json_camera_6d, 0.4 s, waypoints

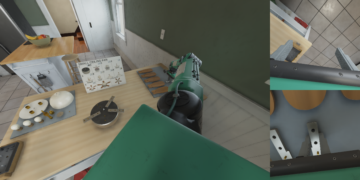R 393 -101 1030, 0 71 71, -34 -67 67, 21. L -616 373 69, 0 71 71, -57 58 -58, 110. Base. Head -55 45. Camera 680, 0 -71 -71
{"right": {"position": [0.393, -0.101, 1.030], "rotation": [-0.941, 0.240, -0.239, -0.339, -0.665, 0.665], "gripper": 0.021}, "left": {"position": [-0.616, 0.373, 0.069], "rotation": [0.818, 0.407, -0.406, -0.575, 0.579, -0.578], "gripper": 0.110}, "base": [0.000, 0.000, 0.000], "head": [-0.957, 0.786]}

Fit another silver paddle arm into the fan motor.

{"right": {"position": [0.377, -0.124, 0.991], "rotation": [-0.953, 0.208, -0.219, -0.302, -0.672, 0.676], "gripper": 0.000}, "left": {"position": [-0.616, 0.372, 0.069], "rotation": [0.818, 0.407, -0.406, -0.575, 0.580, -0.577], "gripper": 0.110}, "base": [0.000, 0.000, 0.000], "head": [-0.957, 0.786]}
